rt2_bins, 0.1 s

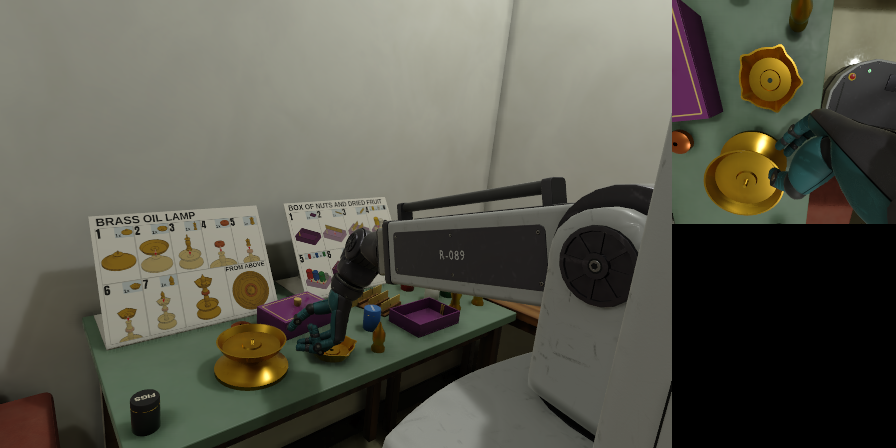R 600 53 85, 45 76 -47, -24 -40 -88, 26, tips 15 27 122, 24 68 123, 6 68 123, -9 32 78, -18 32 70. Base. Camera -84 381 493, 84 -49 -22, -49 -87 6

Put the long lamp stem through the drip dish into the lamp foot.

0 129 120 133 124 130 136 182 128 127 128 128 129 128 128 130 128 128 128 128 128 128 128 128 128 128
